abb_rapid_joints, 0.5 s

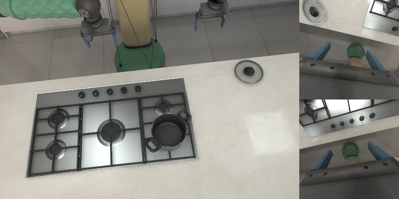R joints 96 40 -78 107 -81 103 -112, 729 -125 347, 0 0 -100, 0 -100 0, 110. L joints 75 59 -52 113 92 -115 52, 689 364 333, 0 0 -100, 0 -100 0, 110. Torso joints 762. Camera 1399 56 1123, -43 0 -90, 10 99 -5
T_ROB_R: MoveAbsJ [95.7,40.2,-78.2,107.2,-81.5,103.2,-111.6], vmax, fine, tool0;
T_ROB_R: g_MoveTo 110.0;
T_ROB_L: MoveAbsJ [74.9,59.3,-52.5,113.0,92.0,-115.3,51.6], vmax, fine, tool0;
T_ROB_L: g_MoveTo 110.0;
Set_torso [762.4];

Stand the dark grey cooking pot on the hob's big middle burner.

T_ROB_R: MoveAbsJ [95.0,37.9,-79.5,103.6,-85.5,100.9,-108.5], vmax, fine, tool0;
T_ROB_L: MoveAbsJ [78.9,57.7,-59.7,109.5,91.1,-111.4,45.4], vmax, fine, tool0;
Set_torso [765.0];
